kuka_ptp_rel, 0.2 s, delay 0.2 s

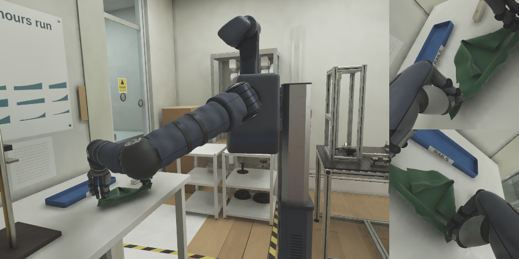R joints 64 7 -88 100 29 -104 105, 482 44 56, 0 0 -100, 95 -32 0, 0, tips 14 39 124, 18 51 125, 4 47 126, -13 47 121, -27 49 109. L joints 60 50 -71 93 79 -49 -14, 572 188 54, 0 -1 -100, -63 78 -1, 0, tips 14 -46 123, 23 -44 124, 5 -48 126, -13 -47 122, -27 -49 109. Torso joints 786. Base. Camera 1 976 421, 26 -95 -14, -97 -26 -4

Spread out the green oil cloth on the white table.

R: PTP_REL {A1 0.06, A2 0.01, A3 0.06, A4 -0.09, A5 0.04, A6 0.05, A7 -0.10}
L: PTP_REL {A1 0.07, A2 0.04, A3 0.04, A4 0.05, A5 0.06, A6 -0.09, A7 0.01}
